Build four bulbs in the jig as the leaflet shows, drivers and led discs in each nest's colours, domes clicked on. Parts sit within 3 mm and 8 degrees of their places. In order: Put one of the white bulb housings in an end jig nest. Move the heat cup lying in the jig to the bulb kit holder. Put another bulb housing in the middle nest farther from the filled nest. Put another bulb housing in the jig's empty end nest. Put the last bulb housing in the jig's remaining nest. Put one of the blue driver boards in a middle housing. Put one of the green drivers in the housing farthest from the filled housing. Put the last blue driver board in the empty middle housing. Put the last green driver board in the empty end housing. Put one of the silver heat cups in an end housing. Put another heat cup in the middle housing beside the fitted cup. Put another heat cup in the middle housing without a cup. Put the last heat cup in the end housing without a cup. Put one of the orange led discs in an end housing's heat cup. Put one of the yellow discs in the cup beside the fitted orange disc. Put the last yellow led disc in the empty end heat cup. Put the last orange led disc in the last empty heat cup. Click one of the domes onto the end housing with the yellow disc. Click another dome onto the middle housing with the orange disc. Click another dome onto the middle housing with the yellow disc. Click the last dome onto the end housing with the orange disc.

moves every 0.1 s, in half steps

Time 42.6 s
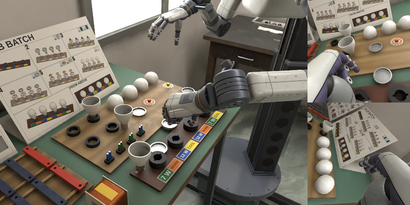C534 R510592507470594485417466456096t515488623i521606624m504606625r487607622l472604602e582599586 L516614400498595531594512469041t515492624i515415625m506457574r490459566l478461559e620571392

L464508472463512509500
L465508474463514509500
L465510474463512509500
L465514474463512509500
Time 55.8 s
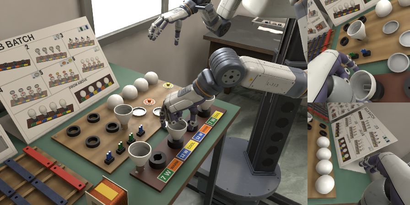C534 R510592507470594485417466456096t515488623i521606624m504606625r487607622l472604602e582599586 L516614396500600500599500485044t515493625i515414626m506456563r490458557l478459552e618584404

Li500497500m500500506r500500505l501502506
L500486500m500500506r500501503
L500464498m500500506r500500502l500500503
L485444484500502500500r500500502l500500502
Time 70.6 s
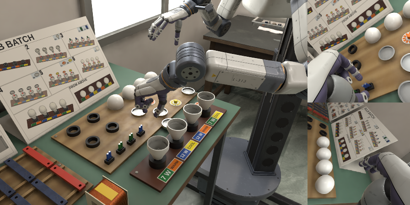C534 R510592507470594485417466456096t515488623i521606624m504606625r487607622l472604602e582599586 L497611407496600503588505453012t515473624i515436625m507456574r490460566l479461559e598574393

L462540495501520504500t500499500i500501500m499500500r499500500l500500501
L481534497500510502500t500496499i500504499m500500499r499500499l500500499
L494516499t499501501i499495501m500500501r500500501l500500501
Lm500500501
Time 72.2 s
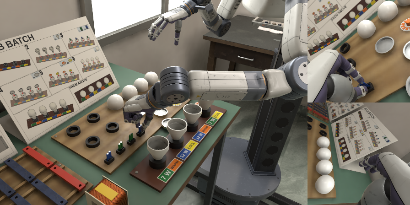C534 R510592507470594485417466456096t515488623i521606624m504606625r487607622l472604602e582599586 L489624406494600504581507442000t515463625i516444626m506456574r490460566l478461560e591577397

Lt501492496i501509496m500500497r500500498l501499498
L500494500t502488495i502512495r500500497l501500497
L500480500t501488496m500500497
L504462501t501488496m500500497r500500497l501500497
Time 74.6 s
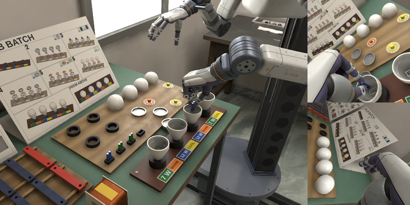C534 R510592507470594485417466456096t515488623i521606624m504606625r487607622l472604602e582599586 L529609415492600504585509449000t515462624i517445626m506455562r490457556l478458551e633575400

L502528500
L500522500
L500518498
L500516500
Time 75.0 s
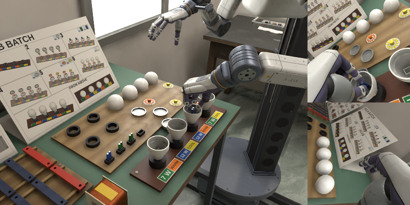C534 R510592507470594485417466456096t515488623i521606624m504606625r487607622l472604602e582599586 L530614415491600504587510452000t515462624i517445626m506455562r490457556l478458551e634577403

L500510500
hold
hold
hold
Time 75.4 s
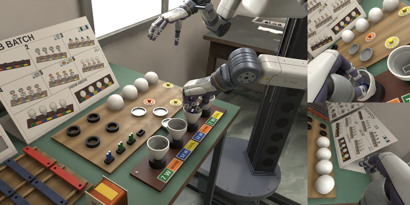C534 R510592507470594485417466456096t515488623i521606624m504606625r487607622l472604602e582599586 L530615415491600504587510452000t515462624i517445626m506455562r490457556l478458551e634577403

L500500500t501494498i500506498
L500502500t500499500i500501500
Lt500502500i500498500
Lt500504500i500496500
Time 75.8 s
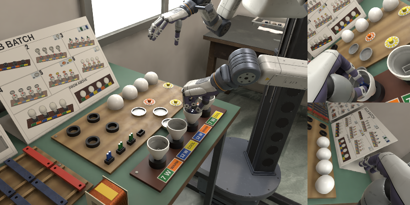C534 R510592507470594485417466456096t515488623i521606624m504606625r487607622l472604602e582599586 L530615415491600504587510452000t515464625i516444626m506455562r490457556l478458551e634577403

Lt500504500i500496500
Li500497500
Li499496500m500500501r500501501l500500501
hold
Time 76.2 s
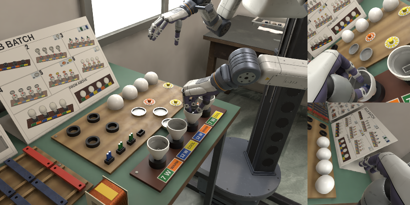C534 R510592507470594485417466456096t515488623i521606624m504606625r487607622l472604602e582599586 L530615415491600504587510452003t515466624i516441625m506455563r490457556l478458551e634577403

Li499495500
hold
L500496500t501503500
L500478500i500495501
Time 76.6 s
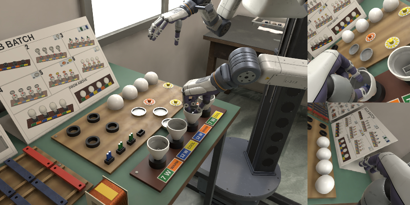C534 R510592507470594485417466456096t515488623i521606624m504606625r487607622l472604602e582599586 L530615415491600504587510452004t515465624i516439625m506455563r490458557l478458552e634577403

L498456498t500504500e494494491
L484432491t500501500i500500501m500501503r500500502l501501502
L464426480t499502500i499500500m500500504r500501504
L437450467500504498500m500501507l501502505
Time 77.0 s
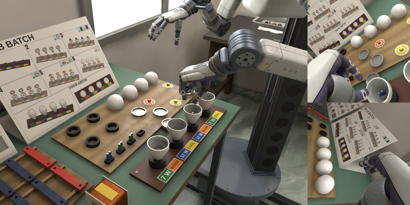C534 R511592507470594485417466456096t515488623i521606624m504606625r487607622l472604602e582599586 L526603413491599504587510452008t516469624i516436626m506456565r490458559l478459553e630574398

L417484456500506498500m500500504r500503504
L406510450500506498500r500502504l500500503
L405524448500504500500m500500502l500500502
L408530449500506500500r500500502l500500502
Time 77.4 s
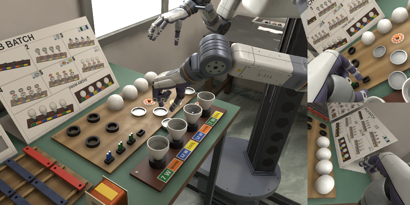C534 R510592507470594485417466456096t515488623i521606624m504606625r487607622l472604602e582599586 L506604402493600505585509448009t515470624i515436626m506456570r490461564l478460558e611571391

L410532451500506500500m500500502r500500502
L408532451498506500500m500500502
L408536451498504500500m500500502r500499501
L411538455498504500500m500500502r500499501l501501501
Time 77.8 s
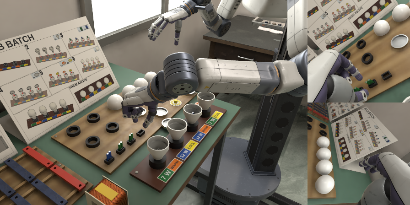C534 R510592507470594485417466456096t515488623i521606624m504606625r487607622l472604602e582599586 L490609393494600505583508445009t515470624i515436626m506456572r490461565l478460559e591570391

L420540460498504500500m500500502
L440536472498504500500
L461530485
L481518495
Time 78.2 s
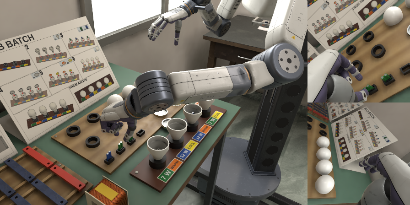C534 R510592507470594485417466456096t515488623i521606624m504606625r487607622l472604602e582599586 L477617386494600504582507443009t515470624i515436626m507456574r490460566l479461560e574569396

hold
hold
L500504500500500500500
L500514500
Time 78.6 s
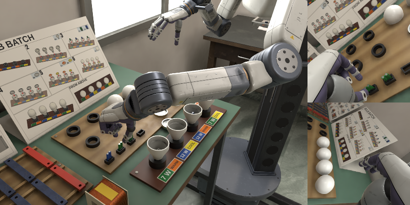C534 R510592507470594485417466456096t515488623i521606624m504606625r487607622l472604602e582599586 L477617386494600504582507443009t515470624i515436626m507456574r490460566l479461560e573569397

L498522500
L498526502
L496522503t500496501i501506500
L498518502
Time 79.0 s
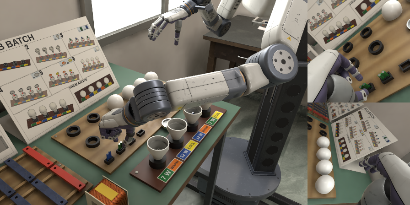C534 R510592507470594485417466456096t515488623i521606624m504606625r487607622l472604602e582599586 L476622387494600504582507443008t515470624i515437626m507456574r490460566l479461560e572570398

L498512500t500496500i501506500
Lt500494500i500506500
Lt500494500i500506500
Lt500495500i501507500
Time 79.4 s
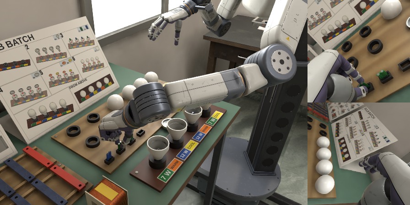C534 R510592507470594485417466456096t515488623i521606624m504606625r487607622l472604602e582599586 L476624387494600504582507443000t515464625i516444627m506456574r490460566l479461560e571570399

Lt500497499i501505499
Lt501493497i502509497m500500499r500500499l500500499
L500494500t501488495i501511495m500500497r500500497l500500497
L500480500t501485495i501509496l501500497
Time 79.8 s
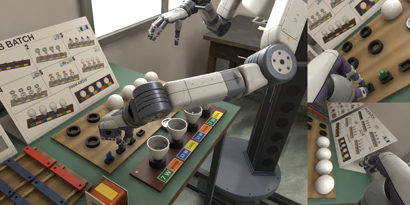C534 R510592507470594485417466456096t515488623i521606624m504606625r487607622l472604602e582599586 L476623387494600504582507443000t515466625i517449625m506456572r490460564l479461558e571570399

L504460497m500500497r500500497
L508442497t502485496i501507497m500500497r500500497l501499497
L519426493i501507497m500500497
L538416485i501507497m500500497r500500497
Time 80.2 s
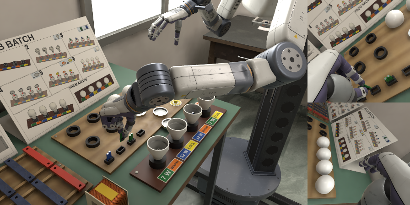C534 R510592507470594485417466456096t515488623i521606624m504606625r487607622l472604602e582599586 L478610386494600504582507443000t514466625i517449625m507456569r490460561l479460555e574568395

L559420477i501507497m500500497r500500497l500500498
L578434468
L587458464t503485495i501507497m500500497r500499497l500500498
L589482464
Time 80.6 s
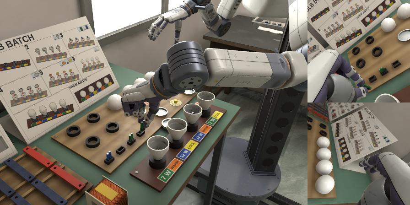C534 R510592507470594484417466456096t515488623i521606624m504606625r487607622l472604602e582599586 L494598379494600504582507443000t515466625i517449625m507456565r491460558l479460553e589563387

L570508471
L542530482i501506497m500499498r499499499l500499499
L515534493502498498500
L504522497
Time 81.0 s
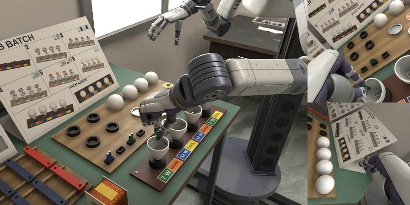C534 R510592507470594485417466456096t515488623i521606624m504606625r487607622l472604602e582599586 L502603376494600504582507443000t515466625i517449625m507455563r490459557l479459552e598564386

Li501506497r500499499l500499499
hold
hold
L498506500499500494500
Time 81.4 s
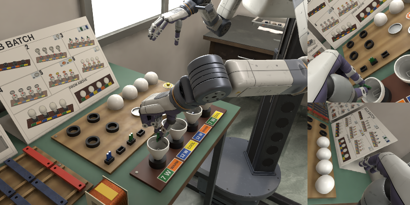C534 R510592507470594485417466456096t515488623i521606624m504606625r487607622l472604602e582599586 L502603376495600504582507443000t515465625i517449625m507455563r490458556l478458551e598564386

L496516501500500486500
L494520501501498482500
L496522503501498482500
L496522503499498482500
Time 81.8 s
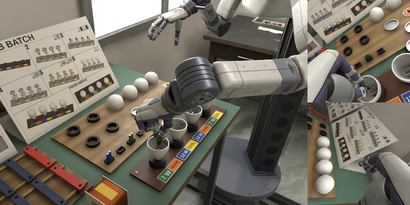C534 R510592507470594485417466456096t515488623i521606624m504606625r487607622l472604602e582599586 L502608377507600505583497444000t515465625i517449625m507455563r490458556l478458551e593563386

L498522500499498482500
L498520500499498484500
L498518500500500488500
L498516500501500492500
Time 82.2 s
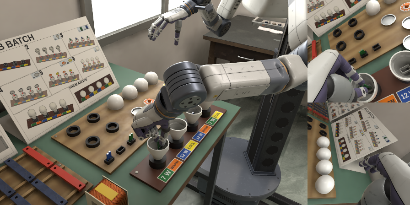C534 R510592507470594485417466456096t515488623i521606624m504606625r487607622l472604602e582599586 L502612377517598504583488445000t515465625i517449625m507455563r490458556l478458551e588562386

L498516500
L500516500
L500514500
L502514500
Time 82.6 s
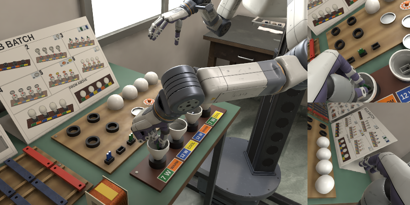C534 R511592508470594484417466456096t515488623i521606624m504606625r487607622l472604602e582599586 L502613377518598505583487445000t515465625i517449625m507455563r490458556l478458551e586563387

hold
L500512498500500500500
hold
L502512498
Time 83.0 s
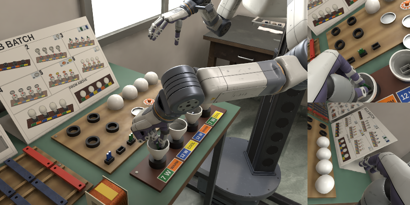C534 R511592508470594484417466456096t515488623i521606624m504606625r487607622l472604602e582599586 L501613377518598504583488445000t516465625i517448625m507455563r490458556l478458551e586563387

hold
hold
L502502498
L502492498
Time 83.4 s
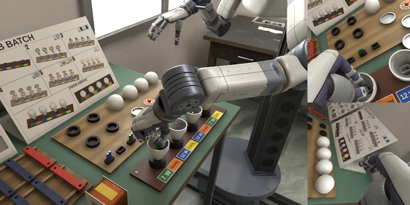C534 R510592508470594485417466456096t515488623i521606624m504606625r487607622l472604602e582599586 L502613377518598504583487445000t516465625i517448626m507455563r490458556l478458551e587563387

L500476498
L500460500
L500452500
L500458500
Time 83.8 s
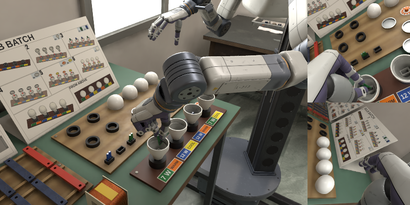C534 R510592507470594485417466456096t515488623i521606624m504606625r487607622l472604602e582599586 L502607377518598504583487445000t516465625i517448626m507455563r490458556l478458551e587560386

L500474500
hold
hold
hold
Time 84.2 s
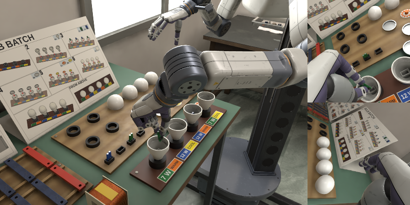C534 R510592507470594485417466456096t515488623i521606624m504606625r487607622l472604602e582599586 L502603377518598504583487445000t516465625i517448626m507455563r490458556l478458551e588559385

L500508500501500506500
L500516500500500512500t503485495i501506497r500499500
L502522500501500516500
L502522500501500518500
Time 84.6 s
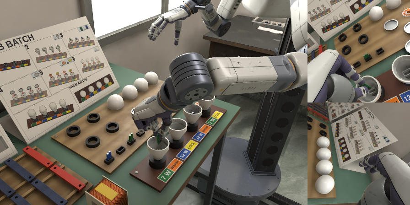C534 R510592507470594485417466456096t515488623i521606624m504606625r487607622l472604602e582599586 L502607377510599505583495445000t516465625i517448626m507455563r490457556l478458551e591561385

L502522500501500518500
L502522500501500518500
L502520498500500514500
L504520497502500510500
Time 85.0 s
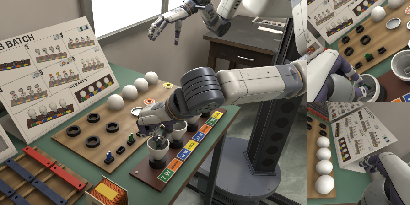C534 R510592507470594485417466456096t515488623i521606624m504606625r487607622l472604602e582599586 L502611376499600506583504445000t516465625i517448626m507455563r490457556l478458551e595565387

L502518500501500506500
L500516500
L498514500
L500514500
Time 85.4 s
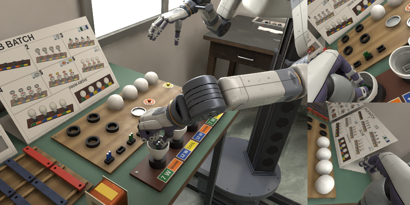C534 R510592507470594485417466456096t515488623i521606624m504606625r487607622l472604602e582599586 L502614376497600506583506445000t516465625i517448626m507455563r490457556l478458551e596567388

hold
hold
hold
L502502500t501488496i501505498
Lt500496499i500501500
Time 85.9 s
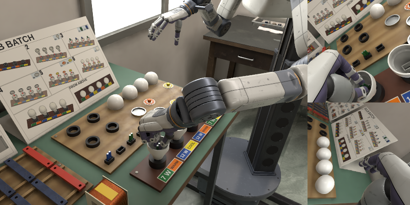C534 R510592507470594485417466456096t515488623i521606624m504606625r487607622l472604602e582599586 L502615376497600506583506445000t516465625i517448626m507455563r490457556l478458551e596568389

L502502500t500501500i500499500
Lt500503500i499497501
Lt500505500i499495501
Lt500506499i498488500m500501505r500500503l500501504
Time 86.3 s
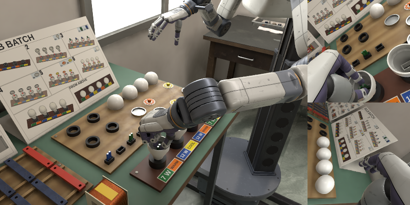C534 R510592507470594485417466456096t515488623i521606624m504606625r487607622l472604602e582599586 L502615376497600506583506445003t515468625i516446626m507455563r490457556l478458551e596568389

Lt500504499i499491499m500502507r500501504l500501503
Lt500499500i500495499m500503505r500502507l501502506
Li499494500m500500505l500501503
Lt499500501m500499505r500501506l501501505
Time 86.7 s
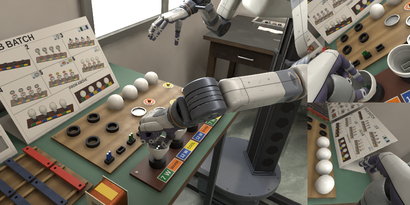C534 R510592507470594485417466456096t515488623i521606624m504606625r487607622l472604602e582599586 L502615376497600506583506445003t516467624i516441625m507458570r490459562l479460556e596568389

L500496498t500498499i500501499
L500476500t500494498i501507498m499500500r499500500l501500500
L496452499t500494498m500500497r500500497l500500497
L484430501t500493498i501508498r500500497l501500497
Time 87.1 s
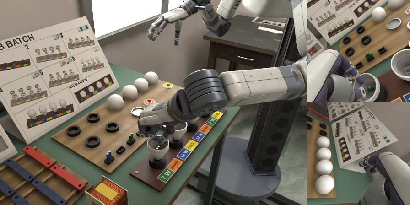C534 R510592507470594485417466456096t515488623i521606624m504606625r487607622l472604602e582599586 L502610376497600506583506445000t516462623i517446623m506457572r490459564l479461557e597566387

L464432500500502502500i500504499l500500499
L433464502498502502500t500501501i500498501m500500501r500500501l500500501
L411502502498502502500t500507502i499491502m500500502r500500502l500500502
L403530501498502502500t500510502i499489502
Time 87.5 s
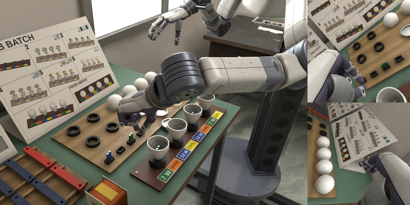C534 R510592507470594485417466456096t515488623i521606624m504606625r487607622l472604602e582599586 L488603376495600505582507444000t515464623i516443624m507456572r490460564l479461557e585563388

L405546503498504502500i499491501m500500502r500500502l500500502
L415554503m500500502r500500502
L432556504
L456550504496500503500l500500501
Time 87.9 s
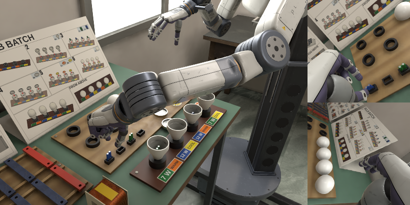C534 R510592507470594485417466456096t515488623i521606624m504606625r487607622l472604602e582599586 L473612376495600505581507442009t515470624i516436625m507456574r490460566l479461559e563561397

L476540504
L492522501
hold
L500500498500500500500
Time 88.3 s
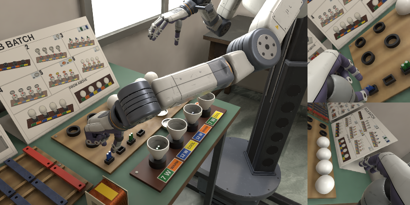C534 R510592507470594485417466456096t515488623i521606624m504606625r487607622l472604602e582599586 L470617377494600504581507442009t515470624i516436625m507456574r490460566l478461560e559561399

hold
L500500500
hold
hold
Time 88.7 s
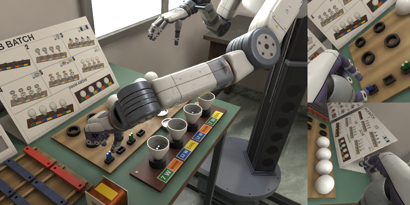C534 R510592507470594485417466456096t515488623i521606624m504606625r487607622l472604602e582599586 L470617377494600504581507442009t515470624i516436625m507456574r490460566l478461560e559560399

L500510500
L498522500
L496526503
L496524503t500497500i500501500
